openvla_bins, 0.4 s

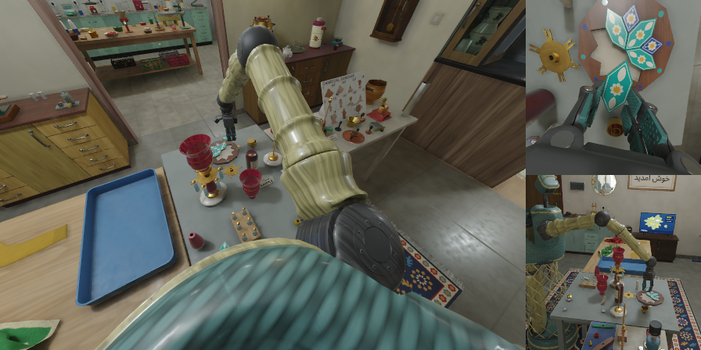R -197 -247 1102, 1 65 76, -8 -75 65, 40. Base. Head -48 49. Camera 816, 0 -65 -76

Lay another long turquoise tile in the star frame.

113 155 172 128 115 112 68 128 128 128 128 128
